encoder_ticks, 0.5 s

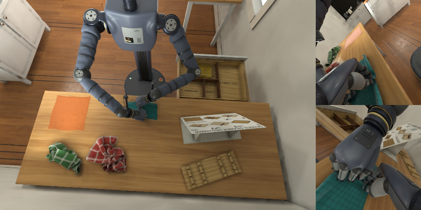R joints 75 13 -97 65 114 -49 -54, 540 58 162, -5 1 -100, -6 100 2, 0, tips 17 36 125, 22 51 126, 4 51 125, -13 47 121, -28 49 110. L joints 42 36 -60 105 71 -62 -35, 452 50 161, 7 -1 -100, -6 100 -2, 0, tips 14 -40 125, 21 -53 126, 4 -51 126, -13 -47 122, -28 -49 109. Torso joints 744. Base. Camera 790 173 1202, -30 0 -95, -4 100 1
2896,2196,944,2793,3340,1487,1431,0,17,36,125,22,51,126,4,51,125,-13,47,121,-28,49,110,2531,2463,1362,3243,2855,1345,1652,0,14,-40,125,21,-53,126,4,-51,126,-13,-47,122,-28,-49,109,744,0,0,2048

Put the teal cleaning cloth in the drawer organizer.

2909,2206,947,2814,3336,1480,1450,0,17,53,119,21,43,122,4,46,123,-13,47,121,-28,48,110,2541,2466,1367,3260,2859,1329,1668,0,16,-58,119,20,-44,123,5,-44,123,-13,-47,122,-28,-49,109,744,0,0,2048
